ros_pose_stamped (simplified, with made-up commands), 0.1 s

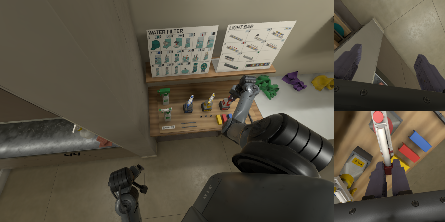R 133 -736 1079, 0 0 -100, -100 -8 0, 15. L 310 91 1148, 0 0 -100, 0 100 0, 94. Base. Head -50 65. Camera 199 -47 1886, 28 -33 -90, -77 -64 0
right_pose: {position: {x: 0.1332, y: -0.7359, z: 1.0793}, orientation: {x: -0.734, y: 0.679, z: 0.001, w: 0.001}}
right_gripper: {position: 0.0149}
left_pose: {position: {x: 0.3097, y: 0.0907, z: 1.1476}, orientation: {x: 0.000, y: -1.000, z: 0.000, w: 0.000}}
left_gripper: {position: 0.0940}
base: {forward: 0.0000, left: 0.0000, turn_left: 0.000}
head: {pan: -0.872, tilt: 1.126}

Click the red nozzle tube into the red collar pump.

right_pose: {position: {x: 0.1332, y: -0.7361, z: 1.0691}, orientation: {x: -0.734, y: 0.680, z: 0.000, w: 0.001}}
right_gripper: {position: 0.0000}
left_pose: {position: {x: 0.3097, y: 0.0908, z: 1.1476}, orientation: {x: 0.000, y: -1.000, z: 0.000, w: 0.000}}
